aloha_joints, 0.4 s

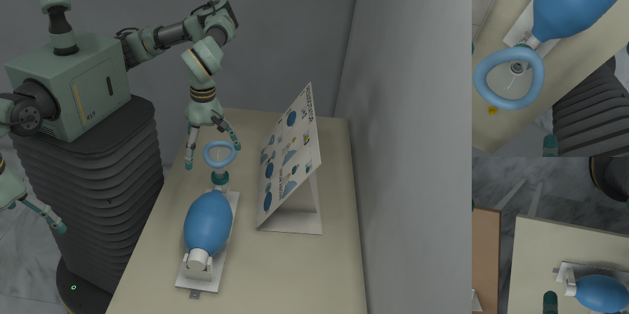R joints 6 111 13 115 -104 121 76, 313 -455 290, 0 0 -100, 0 100 0, 142, tips 0 -82 147, 71 41 147, -71 41 147. L joints 115 8 -98 84 -100 108 -50, 480 -24 259, 0 0 -100, 0 -100 0, 142, tips 0 82 147, 71 -41 147, -71 -41 147. Torso joints 314. Base. Camera 918 -710 881, -35 69 -63, 89 46 1
[2.005, 0.141, -1.703, 1.467, -1.742, 1.886, -0.880, 1.00, 0.000, 0.082, 0.147, 0.071, -0.041, 0.147, -0.071, -0.041, 0.147, 0.110, 1.935, 0.221, 1.999, -1.821, 2.107, 1.330, 1.00, 0.000, -0.082, 0.147, 0.071, 0.041, 0.147, -0.071, 0.041, 0.147, 0.314, 0.000, 0.000, 0.000]

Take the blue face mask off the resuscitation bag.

[2.006, 0.149, -1.701, 1.475, -1.744, 1.891, -0.817, 0.84, 0.000, 0.068, 0.147, 0.058, -0.033, 0.148, -0.058, -0.033, 0.148, 0.179, 1.824, 0.211, 2.016, -1.982, 2.264, 1.203, 0.82, 0.000, -0.066, 0.146, 0.055, 0.032, 0.147, -0.055, 0.032, 0.147, 0.313, 0.000, 0.000, 0.000]
